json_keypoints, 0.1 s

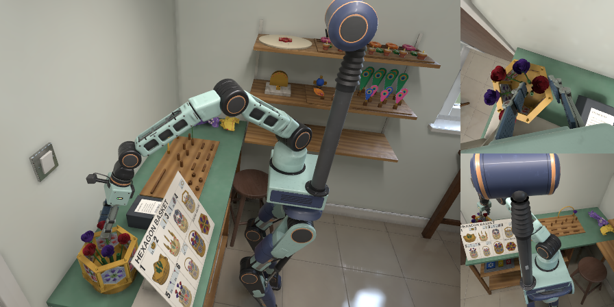R 630 413 195, 34 23 -91, 57 -82 0, 56. Base. Camera 149 1045 970, 10 -83 -55, -99 -15 6
{"arm": {"points": [589.5, 385.7, 304.2, 608.4, 444.7, 194.6, 651.9, 381.8, 194.9]}, "base": [0.0, 0.0, 0.000]}

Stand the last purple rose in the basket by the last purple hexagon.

{"arm": {"points": [587.1, 383.9, 311.8, 605.8, 442.9, 202.1, 649.3, 380.0, 202.4]}, "base": [0.0, 0.1, 0.000]}
